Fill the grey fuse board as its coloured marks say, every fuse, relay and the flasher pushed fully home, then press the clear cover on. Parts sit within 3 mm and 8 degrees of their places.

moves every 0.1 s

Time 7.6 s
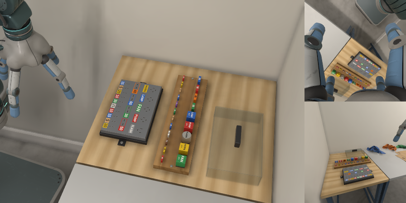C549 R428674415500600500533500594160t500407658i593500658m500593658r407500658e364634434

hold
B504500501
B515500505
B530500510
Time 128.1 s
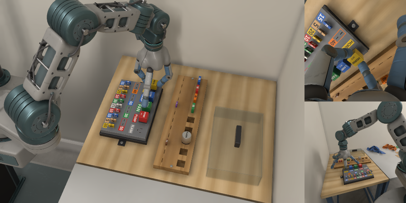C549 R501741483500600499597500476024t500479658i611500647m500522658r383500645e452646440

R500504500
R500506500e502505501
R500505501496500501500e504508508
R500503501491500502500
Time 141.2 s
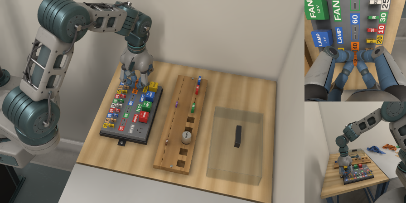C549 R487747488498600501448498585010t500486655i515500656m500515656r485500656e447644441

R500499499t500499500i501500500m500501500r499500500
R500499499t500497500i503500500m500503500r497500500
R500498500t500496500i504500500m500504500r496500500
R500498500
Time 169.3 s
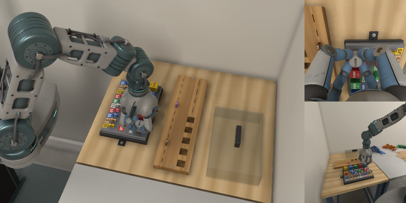C549 R491744438501600500448500586022t500481656i520500657m500522657r479500656e436639413

R500516500
hold
R499512500
hold
hold
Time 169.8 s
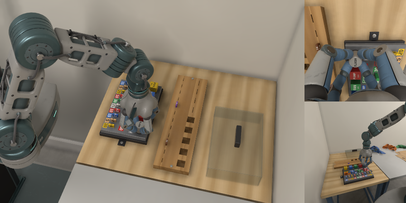C549 R491745438501600501449499586022t500481656i520500656m500522657r479500656e436639413

R500506500t500518490i472500483m500471483r527500484
R500500500t500501500i501500500m500501500r501500500
R499499500t500498500i502500500m500502500r498500500
R499499500t500496500i504500500m500504500r496500500
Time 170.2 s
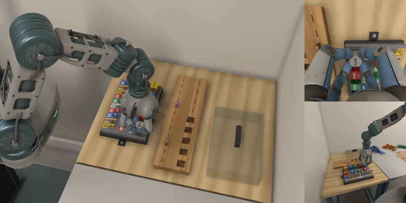C549 R491744438500600501448499586027t500479657i522500657m500525657r476500657e436639413

Rt500490500i510500500m500509500r491500500
R500498501t500488500i511500500m500509500r489500500
R500495500t500492500i508500500m500506500r493500500
R501491500t500497500m500502500r498500500
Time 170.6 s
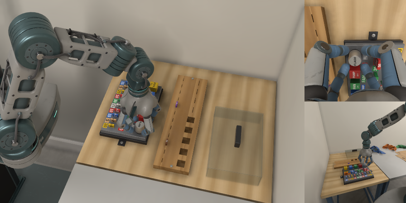C549 R490743438500600500448500586046t500467657i532500657m500533657r467500657e435639413

R501486500t500500501
R500482500t500500501
R502481500
R507483499
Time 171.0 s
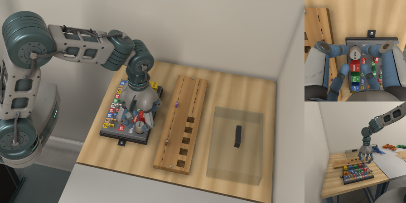C549 R491736438500600500448500586047t500467658i533500657m500533657r467500657e433637412

R521489496500500499500
R536494494
R553498492499499499500
R565500490499499498500
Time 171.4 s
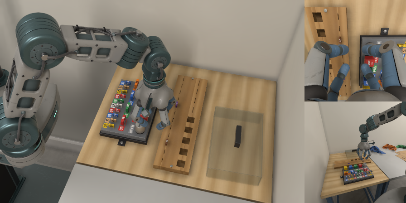C549 R505733435501600500448501585047t500467658i533500657m500533657r467500657e442640414

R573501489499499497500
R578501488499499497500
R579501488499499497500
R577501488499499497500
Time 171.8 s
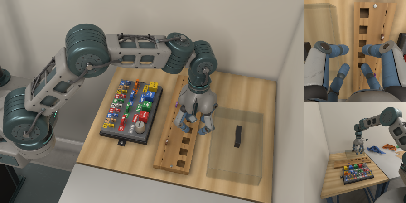C549 R537733430504600499447503584047t500467658i533500657m500533657r467500657e466652419

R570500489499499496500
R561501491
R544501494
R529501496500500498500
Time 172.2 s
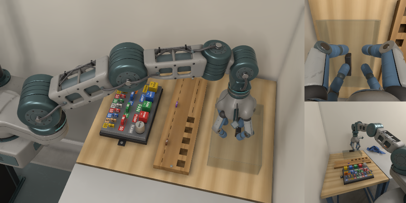C549 R562733426506600499446504584047t500467658i533500657m500533657r467500657e486671426

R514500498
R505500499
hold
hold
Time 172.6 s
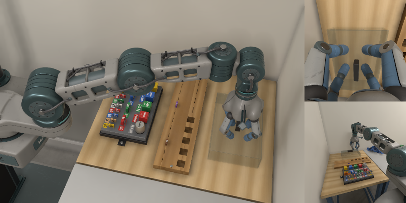C549 R566733426507600499446505584047t500467658i533500657m500533657r467500657e490677429

hold
hold
R503499515499500498500
R506499530499500497500
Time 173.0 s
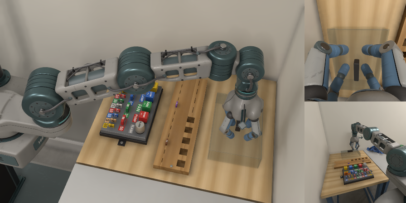C549 R567733427508600498446506584047t500467658i533500657m500533657r467500657e490676430

R506499538499500496500
R506501534499500497500
R504500520499500498500
hold
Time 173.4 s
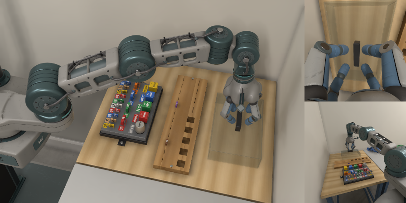C549 R569733441513599497446509584047t500467658i533500657m500533657r467500657e490675440

hold
hold
hold
hold
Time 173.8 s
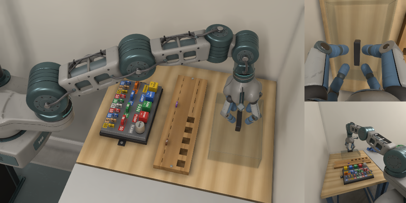C549 R569733441513599497446510584047t500467658i533500657m500533657r467500657e490675440

R500504501
R500509501e499505494
R500513501
R500513500
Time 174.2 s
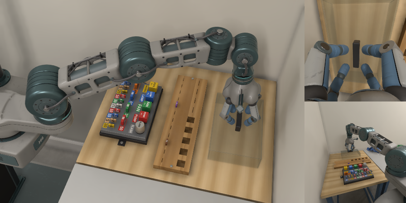C549 R569736442513599497446510584047t500467658i533500657m500533657r467500657e490676439

R500511501
R500509500
R500505499
R500502500
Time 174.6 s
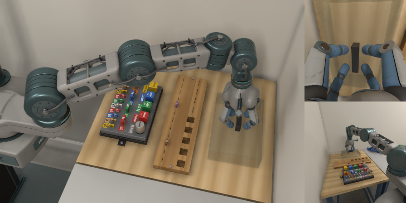C549 R569740441513599497446510584047t500467658i533500657m500533657r467500657e489677437

hold
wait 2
Rt500505500i496500500m500495500r504500500
hold
Rt500505500m500495500r504500500
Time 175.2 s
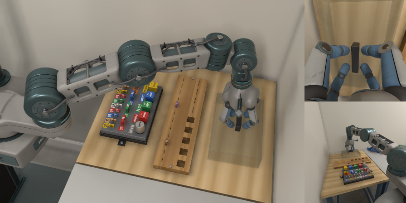C549 R569740442513599497446510584040t500471658i531500657m500530657r470500657e489677437

Rt500505500i496500500m500495500r504500500
Rt500505500m500495500r504500500
Rt500505500i496500500m500495500r504500500
Rt500505500i496500501m500495500r504500501
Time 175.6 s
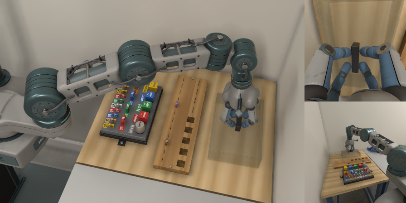C549 R569740442513599497446510584030t500476658i527500657m500525657r474500657e489677437

Rt500506500m500499500r504500501
Rt500500499i496500500r505500500
R500501500i499500499m500500499r506500499
Rt500502499i499500499m500498499r502500499
Rt500512496i486500494m500485494r513500494
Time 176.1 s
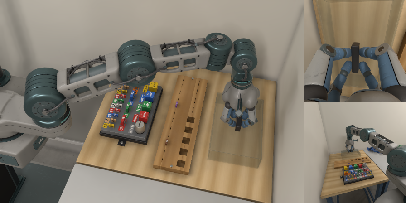C549 R569740442513599497446510584028t500477657i524500658m500525658r478500658e490677437

Rt500521491i473500486m500473486r525500486
Rt500519490r526500485
R499497500i474500486m500474486
R493485502t500518490r525500485
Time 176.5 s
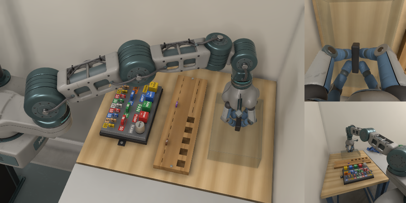C549 R569740442512599497446509584022t500481657i522500657m500522657r481500657e489677437

R485472504i473500485m500473485
R471466507501501500500t500520489i470500482m500470482r528500482e475465488
R458468510t500522487i467500479m500467479r531500479e465461484
R447473513t500523487i466500478m500466478r533500479e456460484
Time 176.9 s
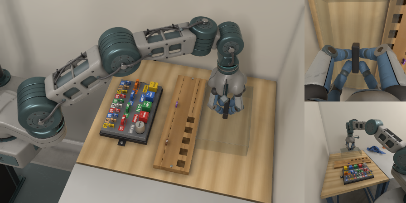C549 R558729444513599497447509584021t500481657i522500657m500522657r481500656e479664433

R438478516500500502500
R432485518
R428490519501501502500
R426495519501501502500
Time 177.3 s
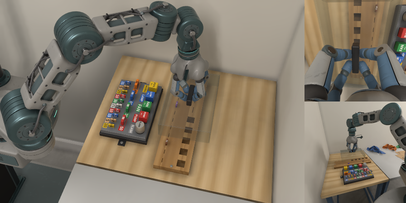C549 R526722453512599497448508585021t500481657i522500657m500522657r481500656e457648427

R426498519501501503500
R429503519
R434508517
R443514515500500502500e470495494
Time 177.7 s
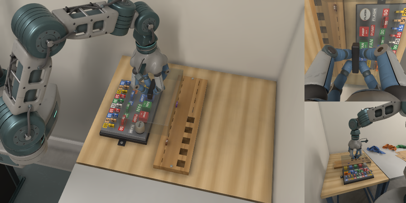C549 R497724460510599498448507585021t500481657i522500657m500522657r481500656e437639422

R453518513500500503500e479498496
R466517509
R478513506
R489507503
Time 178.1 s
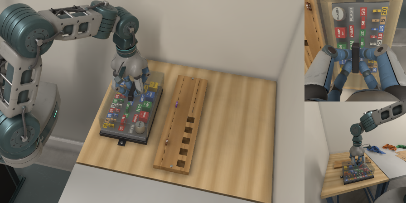C549 R484731464508600498448506585021t500481657i522500657m500522657r481500656e430638421

hold
hold
Rm501466478r532500479
hold
R500500500m501466478
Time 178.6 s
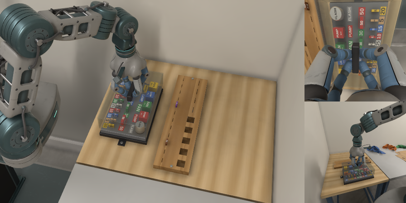C549 R484731464508600498448506585021t500481657i522500657m500522657r481500656e430638421

R501501499m501466478
R500502499m501466478
R500503499m501466478
R500505500i465500477m501466477
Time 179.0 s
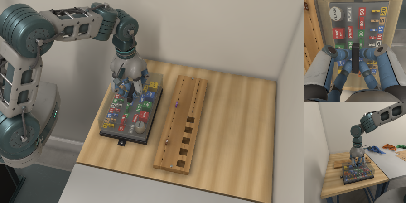C549 R484732464508600498448506585021t500481657i522500657m500522657r481500656e430638421

R500506500m501466477
R500507500m501466477
R500508500m501466478
R500508500m502466478
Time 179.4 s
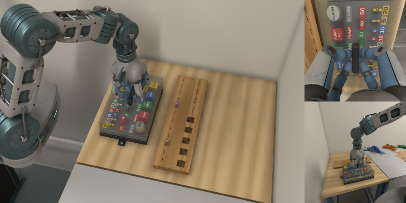C549 R484736464508600498448506585021t500481657i521500657m500522657r481500656e431639422

R500508500m502466477
R500508500m502466477
R500510500m502466477
R500512500t500523486i466500478m500466478r533500478
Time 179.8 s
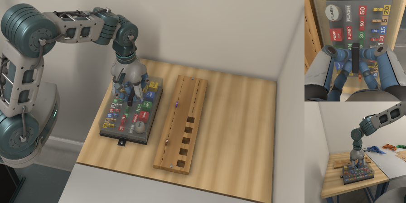C549 R484737464508600498448506585021t500482656i521500656m500521656r481500656e431639423

R500514500
hold
hold
R500507500t500518491i474500485m500474485r525500485
R500500500t500506497i491500496m500491496r509500496
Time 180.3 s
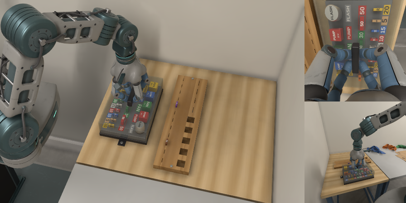C549 R484737464508600498448506585021t500481656i521500656m500521657r481500656e431639423

R500499500t500499500i501500500m500501500r499500500
R500499500t500497500i503500500m500503500r497500500
Rt500496500i504500500m500504500r496500500
R500498500t500486500i513500500m500513500r486500500
